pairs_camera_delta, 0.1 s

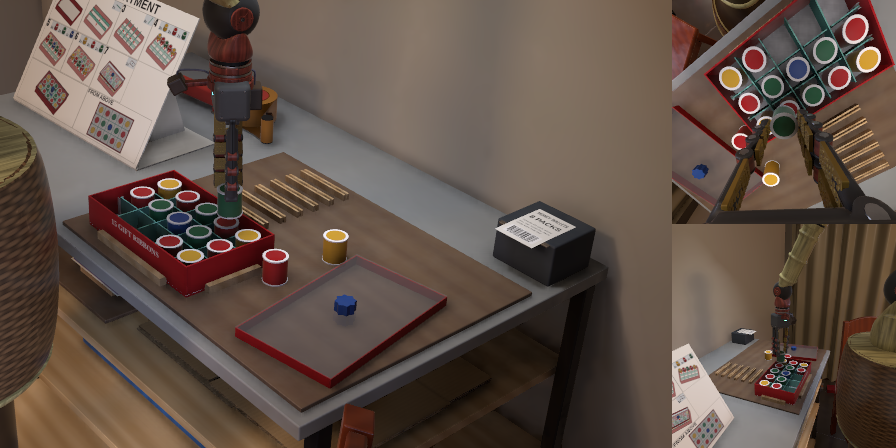R -167 -66 1703, -6 87 49, -18 -49 85, 39. Base. Camera 913, 7 -87 -49

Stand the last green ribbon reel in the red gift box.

position x=-52 y=+3 z=-9 rotation rx=-0.1 ry=-0.3 rz=+0.5 grip=-9 | base forward=+0 left=+0 turn_left=+0.0
